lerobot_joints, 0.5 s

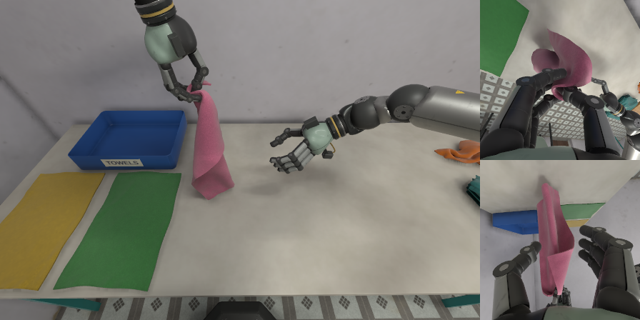R joints 106 60 -112 109 -30 37 -24, 521 -109 262, -1 82 -57, -100 -1 0, 61, tips 0 -40 145, 23 39 147, 0 39 147, -23 39 147. L joints 147 23 -126 94 -60 49 -77, 549 105 434, 10 -18 -98, 48 -85 21, 0, tips 0 2 142, 23 1 142, 0 -15 148, -23 1 143. Torso joints 740. Base. Head 0 48. Camera 134 -1 665, 67 0 -74, 0 -100 0
{"right_j1.pos": 105.6, "right_j2.pos": 59.8, "right_j3.pos": -112.3, "right_j4.pos": 108.8, "right_j5.pos": -30.1, "right_j6.pos": 36.8, "right_j7.pos": -23.6, "right_grip.pos": 49, "right_thumb_x.pos": 0.0, "right_thumb_y.pos": -40.3, "right_thumb_z.pos": 144.8, "right_index_x.pos": 23.0, "right_index_y.pos": 38.9, "right_index_z.pos": 146.6, "right_middle_x.pos": 0.0, "right_middle_y.pos": 38.6, "right_middle_z.pos": 146.8, "right_ring_x.pos": -23.0, "right_ring_y.pos": 38.9, "right_ring_z.pos": 146.6, "left_j1.pos": 146.9, "left_j2.pos": 22.8, "left_j3.pos": -126.5, "left_j4.pos": 94.3, "left_j5.pos": -60.4, "left_j6.pos": 48.8, "left_j7.pos": -77.0, "left_grip.pos": 0, "left_thumb_x.pos": 0.0, "left_thumb_y.pos": 2.2, "left_thumb_z.pos": 141.8, "left_index_x.pos": 23.0, "left_index_y.pos": 0.8, "left_index_z.pos": 142.4, "left_middle_x.pos": 0.0, "left_middle_y.pos": -14.9, "left_middle_z.pos": 148.3, "left_ring_x.pos": -23.0, "left_ring_y.pos": 1.2, "left_ring_z.pos": 142.9, "t1.pos": 740.1, "forward.pos": 0.0, "left.pos": 0.0, "turn_left.pos": 0.0, "pan.pos": -0.1, "tilt.pos": 48.0}

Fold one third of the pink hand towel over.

{"right_j1.pos": 105.5, "right_j2.pos": 59.8, "right_j3.pos": -112.3, "right_j4.pos": 108.8, "right_j5.pos": -30.1, "right_j6.pos": 36.8, "right_j7.pos": -23.6, "right_grip.pos": 49, "right_thumb_x.pos": 0.0, "right_thumb_y.pos": -41.1, "right_thumb_z.pos": 144.8, "right_index_x.pos": 23.0, "right_index_y.pos": 39.3, "right_index_z.pos": 146.7, "right_middle_x.pos": 0.0, "right_middle_y.pos": 38.6, "right_middle_z.pos": 146.8, "right_ring_x.pos": -23.0, "right_ring_y.pos": 39.5, "right_ring_z.pos": 146.6, "left_j1.pos": 145.6, "left_j2.pos": 20.0, "left_j3.pos": -128.3, "left_j4.pos": 88.1, "left_j5.pos": -61.9, "left_j6.pos": 54.7, "left_j7.pos": -99.0, "left_grip.pos": 0, "left_thumb_x.pos": 0.0, "left_thumb_y.pos": -14.4, "left_thumb_z.pos": 131.3, "left_index_x.pos": 23.0, "left_index_y.pos": 4.6, "left_index_z.pos": 140.5, "left_middle_x.pos": 0.0, "left_middle_y.pos": 5.5, "left_middle_z.pos": 140.1, "left_ring_x.pos": -23.0, "left_ring_y.pos": 4.4, "left_ring_z.pos": 141.1, "t1.pos": 740.4, "forward.pos": 0.0, "left.pos": 0.2, "turn_left.pos": 0.0, "pan.pos": -0.1, "tilt.pos": 48.0}
